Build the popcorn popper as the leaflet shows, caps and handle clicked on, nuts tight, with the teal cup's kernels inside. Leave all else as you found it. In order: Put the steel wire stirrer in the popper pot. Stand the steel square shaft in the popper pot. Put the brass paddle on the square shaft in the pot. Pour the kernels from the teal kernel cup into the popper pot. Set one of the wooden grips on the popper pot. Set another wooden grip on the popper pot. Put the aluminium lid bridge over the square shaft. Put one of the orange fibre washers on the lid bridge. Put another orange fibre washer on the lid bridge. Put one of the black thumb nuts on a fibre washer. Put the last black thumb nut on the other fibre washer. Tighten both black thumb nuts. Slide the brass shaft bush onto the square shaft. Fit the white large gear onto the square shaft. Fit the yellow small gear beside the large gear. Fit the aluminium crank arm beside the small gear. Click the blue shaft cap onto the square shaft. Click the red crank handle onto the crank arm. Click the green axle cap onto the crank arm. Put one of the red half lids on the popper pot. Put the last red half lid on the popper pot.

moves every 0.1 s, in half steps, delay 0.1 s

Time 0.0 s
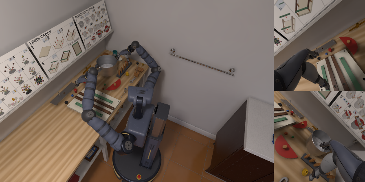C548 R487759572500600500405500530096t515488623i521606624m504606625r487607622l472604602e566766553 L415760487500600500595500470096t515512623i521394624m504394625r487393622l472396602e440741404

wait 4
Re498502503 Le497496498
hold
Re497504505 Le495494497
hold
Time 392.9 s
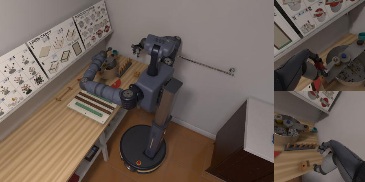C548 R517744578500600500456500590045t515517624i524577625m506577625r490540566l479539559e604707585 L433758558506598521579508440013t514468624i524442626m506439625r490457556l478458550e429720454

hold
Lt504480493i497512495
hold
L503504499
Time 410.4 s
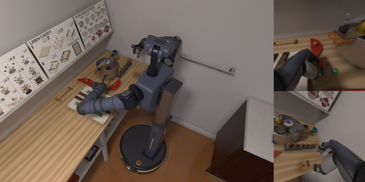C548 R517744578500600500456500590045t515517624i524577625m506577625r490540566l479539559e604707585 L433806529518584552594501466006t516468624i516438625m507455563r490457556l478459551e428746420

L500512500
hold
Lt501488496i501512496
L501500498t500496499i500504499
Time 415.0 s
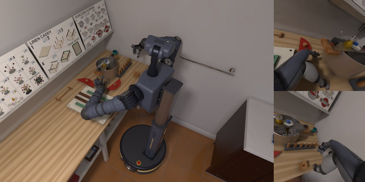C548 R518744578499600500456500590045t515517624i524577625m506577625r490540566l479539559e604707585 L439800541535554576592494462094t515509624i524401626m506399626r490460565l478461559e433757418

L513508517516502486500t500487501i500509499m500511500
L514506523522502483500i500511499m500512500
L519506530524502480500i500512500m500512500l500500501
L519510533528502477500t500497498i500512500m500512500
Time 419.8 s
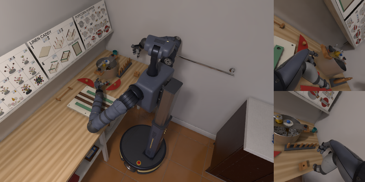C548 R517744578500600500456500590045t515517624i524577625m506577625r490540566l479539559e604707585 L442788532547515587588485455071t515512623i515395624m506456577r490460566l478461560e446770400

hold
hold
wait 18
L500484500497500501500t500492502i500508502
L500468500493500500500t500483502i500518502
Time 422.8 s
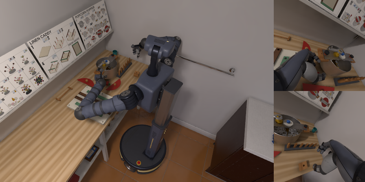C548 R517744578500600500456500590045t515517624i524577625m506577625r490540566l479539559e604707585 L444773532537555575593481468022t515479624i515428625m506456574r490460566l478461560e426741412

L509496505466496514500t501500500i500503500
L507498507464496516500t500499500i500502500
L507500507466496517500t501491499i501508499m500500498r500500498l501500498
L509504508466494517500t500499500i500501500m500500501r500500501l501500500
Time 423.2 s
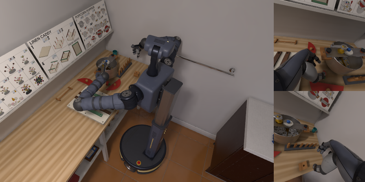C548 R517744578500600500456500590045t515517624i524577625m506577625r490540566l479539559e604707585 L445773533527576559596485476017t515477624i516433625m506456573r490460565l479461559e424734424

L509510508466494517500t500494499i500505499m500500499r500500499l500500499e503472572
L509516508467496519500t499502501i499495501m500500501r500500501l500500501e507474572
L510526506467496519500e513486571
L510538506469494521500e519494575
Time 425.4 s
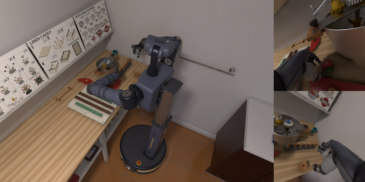C548 R517744578500600500456500590045t515517624i524577625m506577625r490540566l479539559e604707585 L449808538495599511599507488017t515476625i515430626m506456574r490460566l479461560e438741462

hold
hold
L500500500
Lt500494500i500505500
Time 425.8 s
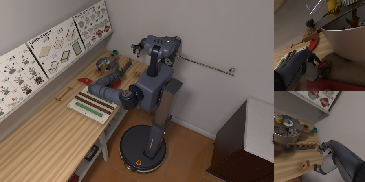C548 R517744578500600500456500590045t515517624i524577625m506577625r490540566l479539559e604707585 L449808539495599511599507488017t515476625i515430626m506456574r490460566l479461560e439741463

hold
Lt500494500i500506500
Lt500495500i500506500
Lt500495500i500506500
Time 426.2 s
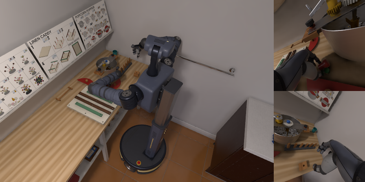C548 R517744578500600500456500590045t515517624i524577625m506577625r490540566l479539559e604707585 L449808539495599511599507488009t515470625i516435626m506456574r490460566l479461560e439741463

Lt500496498i500505498
Lt501488496i502512496m500500498r500500498l500500498
Lt502481493i503518493m500500497r500500497
Lt502479493i503518493m500500497r500500497l501500497
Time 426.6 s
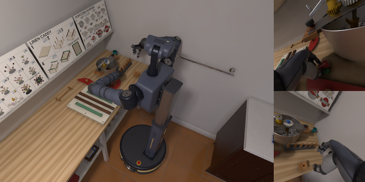C548 R517744578500600500456500590045t515517624i524577625m506577625r490540566l479539559e604707585 L449808539495599511599507488006t515469624i515438625m506456573r490460565l479461559e439741463

Li503519493m500500497r500500497
Lm500500497r500500497l501499497
Lm500500497r500500497
Lm500500497r500500497l500500498
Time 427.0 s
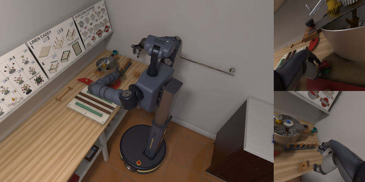C548 R517744578500600500456500590045t515517624i524577625m506577625r490540566l479539559e604707585 L449808539495599511599507488006t515468624i515439625m506456570r490460561l479460556e439741463

L495498497499502502500m500500497r500499497l500500498
L488494493499506502500
L481492488500514500500m500500497l500499498e479482477
L476496485500524500500m500500497r499499498e472478466
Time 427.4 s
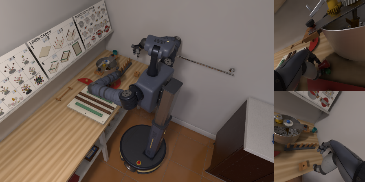C548 R517744578499600500456500590045t515517624i524577625m506577625r490540566l479539559e604707585 L448808539494599511599507485006t515468624i515439625m506456566r491459558l479460553e437739461

L476498483500532500500e467478454
L477498481500534500500e468478450
L477496481501534498500m500499499r500498499l500499499
L478498482501536498500
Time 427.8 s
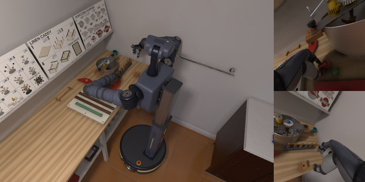C548 R517744578499600500456500590045t515517624i524577625m506577625r490540566l479539559e604707585 L443807535496599512594507466006t515468624i515439625m507456563r490459556l478459552e432736454

L478500482500536500500
L479500485500534500500
L481502486500534500500e483480459
L480502487502536501500e485478460
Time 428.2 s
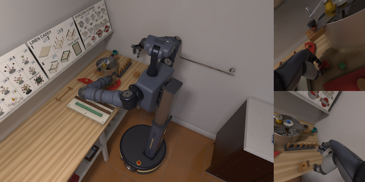C548 R517744578499600500456500590045t515517624i524577625m506577625r490540566l479539559e604707585 L439807532500599512582507443006t515468624i515439625m507455563r490457556l478458551e427732443

L480500487502536501500e486478461
L481500486501534498500
L482502487501530498500
L483502490500528500500
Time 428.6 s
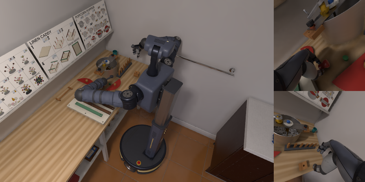C548 R517744578499600500456500590045t515517624i524577625m506577625r490540566l479539559e604707585 L435807529503599512564508423006t515468624i515439625m507455563r490457556l478458551e424728435

L488502493500520500500
L493502496500512500500
L498506496t501489497i501510497
L498504499500502500500t500501500i500501500
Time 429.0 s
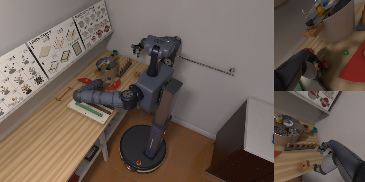C548 R517744578500600500456500590045t515517624i524577625m506577625r490540566l479539559e604707585 L432808527505599512551508414006t515468624i515439625m507455563r490457556l478458551e423725431

Lt500502500i500499500
Lt500502500i500497500
Lt500503500i500496500
Lt500507500i500492500m500500502r500501502l500501501
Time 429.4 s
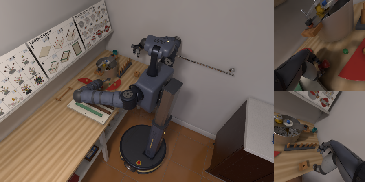C548 R517744578500600500456500590045t515517624i524577625m506577625r490540566l479539559e604707585 L432808527505599512550508414010t515471624i515437625m507455563r490457556l478458551e423725431

Lt501508500i500492500m500503504r500504503l500500503
Lm500502507r500501505l500501504
Lt501504500m500501507r500501504l501503504
Lt500503500m500499506r500499505l501502505
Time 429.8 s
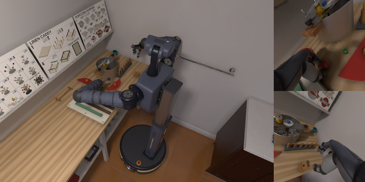C548 R517744578500600500456500590045t515517624i524577625m506577625r490540566l479539559e604707585 L432808527505599512550508414021t515478624i515428625m507457568r490459560l478459554e423725431

Lm500499504
Lr500500503
L502498501498500503500t500502500l500500501
L503498502494500510500r500500502l500500501
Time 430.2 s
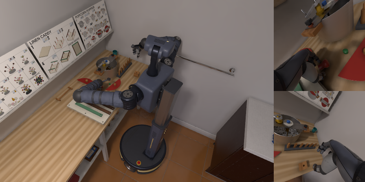C548 R517744578500600500456500590045t515517624i524577625m506577625r490540566l479539559e604707585 L432808527505599512550508414023t515480624i515427625m507456573r490459564l479461559e423725431

L505498503490500517500t499500500m500500501r500500501
L507498504485500524500t500499500
L507496504484500530500t500498500e508482547
L510496504483500532500
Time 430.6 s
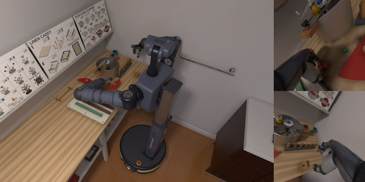C548 R517744578500600500456500590045t515517624i524577625m506577625r490540566l479539559e604707585 L432808528490599503549507413024t515481624i515427625m507456574r490459566l478461559e424723439

L509498505481500531500
L507498504481498531500
L507498504481498531500
L509500505482500529500
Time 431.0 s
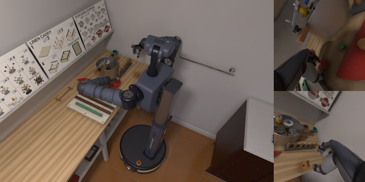C548 R517744578500600500456500590045t515517624i524577625m506577625r490540566l479539559e604707585 L433807528468594490548507413023t515480624i515427625m507456574r490459566l478461559e428722451

L509502505484500530500
L507504504483500532500e527522547
L508504502481500531500e527534540
L508504502481500531500e527538536
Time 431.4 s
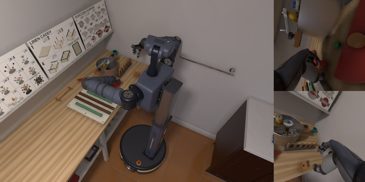C548 R517744578499600500456500590045t515517624i524577625m506577625r490540566l479539559e604707585 L434807529448583479547507412023t515480624i515427625m507456574r490459566l478461559e434726461

L507504504485500528500e525542527
L505502503487500525500e522540521
L503502502488500519500e518534513
L504502500492500514500
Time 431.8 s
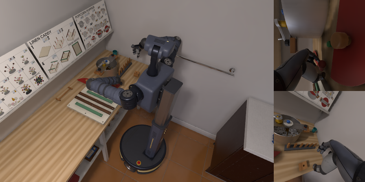C548 R517744578500600500456500590045t515517624i524577625m506577625r490540566l479539559e604707585 L435807529435570471546506411023t515480624i515427625m507456574r490459566l478461559e437732465

Le506516501
L500502500498500503500
hold
hold
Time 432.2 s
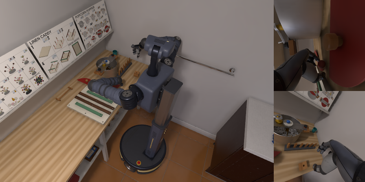C548 R517744578500600500456500590045t515517624i524577625m506577625r490540566l479539559e604707585 L435808529430564468546505411023t515480624i515427625m507456574r490459566l478461559e439736466

hold
L500502500501492498500t500498500i500502500
L497506501501484498500t500493499i500507499m500500498r500500499l501500499
L499506502500488500500t500495500i500505500m499500500r500501500l501500500
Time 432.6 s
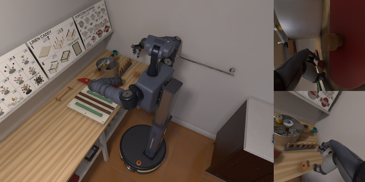C548 R517744578500600500456500590045t515517624i524577625m506577625r490540566l479539559e604707585 L435808529431564466548505412022t515479624i515428625m507456574r490459566l478461559e440736466

Lt500496500i500504500
Lt500498500i500503500m500500501r500500501
Lt500497500i500505500
Lt500497500
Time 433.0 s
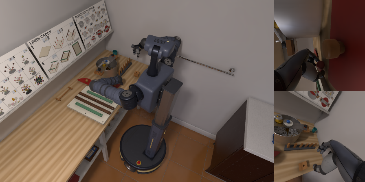C548 R517744578500600500456500590045t515517624i524577625m506577625r490540566l479539559e604707585 L435809529433564463552505415013t515473624i516434625m506457574r490460566l479461559e441738467

Lt500497500i500504500
Lt500497500i500505500
Lt499501500i500505500
Lt500495499i501505498r500500499
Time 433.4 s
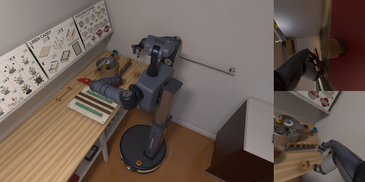C548 R517744578500600500456500590045t515517624i524577625m506577625r490540566l479539559e604707585 L435809529433564463552505415009t515471624i515438626m506456574r490460566l479461559e441738467

Lt501488497i502510496m500500497r500500497l500500498
Lt502481494i503514494
Lt502483495i502514495m500500497r500500497l500500497
Lt502483495i502515495m500500497r500500497
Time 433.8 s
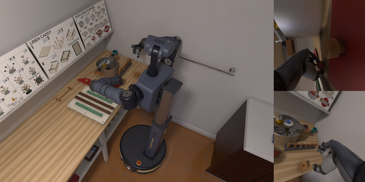C548 R517744578500600500456500590045t515517624i524577625m506577625r490540566l479539559e604707585 L435808529433564463552505415006t515469624i516440625m506456571r490460563l479461558e441738467

Lm500500497r500500497l501499498
Lm500500497r500500497l501499498
hold
L500496500i502516494m500500497r500499497l500500498
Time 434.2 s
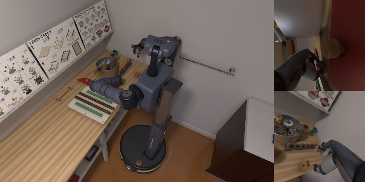C548 R517744578500600500456500590045t515517624i524577625m506577625r490540566l479539559e604707585 L435808529433564463552505415006t515469624i516439625m507456568r490460560l479460555e441738467

L500484500
L498468499m500500497l500500498
L498448499501500498500t501484495m500500497r499499498l500499498
L500432500e484456495
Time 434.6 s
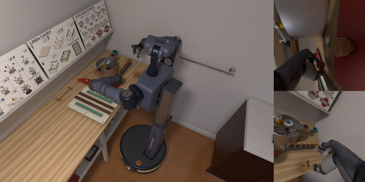C548 R517744578500600500456500590045t515517624i524577625m506577625r490540566l479539559e604707585 L435804529433564463552505415006t516469624i515439625m507456565r491459557l479460552e440736467

L500418500501498498500e483446494
L500416500502498497500m500499499r500498499l500499499e484448492
L498432499506496490500
L497456501512494481500
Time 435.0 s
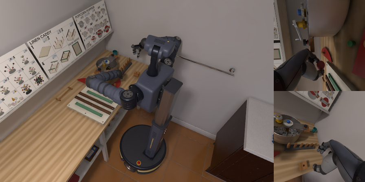C548 R517744578500600500456500590045t515517624i524577625m506577625r490540566l479539559e604707585 L435787529435567464553506415007t515469624i515439625m507455563r490457556l478458551e436726465

L494474499517492476500
L494484499520492472500
L494490499520492472500
L497492498520492472500
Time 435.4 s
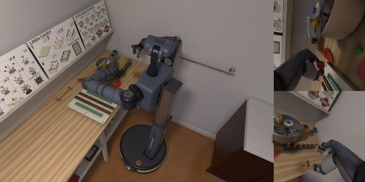C548 R517744578500600500456500590045t515517624i524577625m506577625r490540566l479539559e604707585 L434782529451582470558505419007t515469624i515439625m507455562r490457556l478458551e432724458

L496496500522490471500
L494500499522490471500e482510453
L495506497524492473500
L495508497524492473500
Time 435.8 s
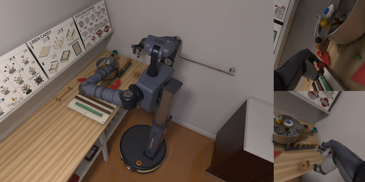C548 R517744578499600500456500590045t515517624i524577625m506577625r490540566l479539559e604707585 L434783530473595483566505425007t515469624i515439625m507455562r490457556l478458551e427727447

L495510497524492473500
L495510497524492473500
L495510497526490474500
L495510497526490474500e494520452
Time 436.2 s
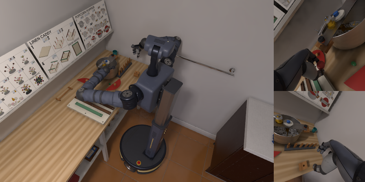C548 R517744578499600500456500590045t515517624i524577625m506577625r490540566l479539559e604707585 L434785530494600500571504430007t515469624i515439625m507455562r490457556l478458551e425732436

L495512497526492474500
L495514497525492475500
L495520497526492476500
L495524497526492476500
